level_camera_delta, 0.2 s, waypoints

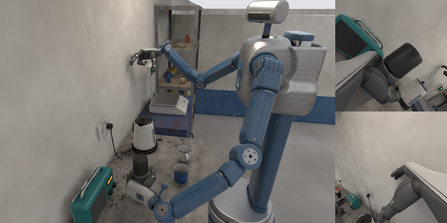R -171 354 1465, -17 60 -78, -94 -35 -7, 136, tips 21 -16 175, 33 148 177, 9 149 178, -14 56 99, -30 55 89. L -131 726 821, 1 1 100, 100 4 -1, 46, tips 21 -14 176, 30 -82 178, 5 -81 178, -18 -85 173, -39 -126 155. Camera 869, 0 44 90, 100 0 0

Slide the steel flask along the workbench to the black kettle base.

R503501491502500498500t500500500i500499500m500498500r500501495l500501496 L500500500500500500498t500500500i500499500m500506500r500505500l500498500
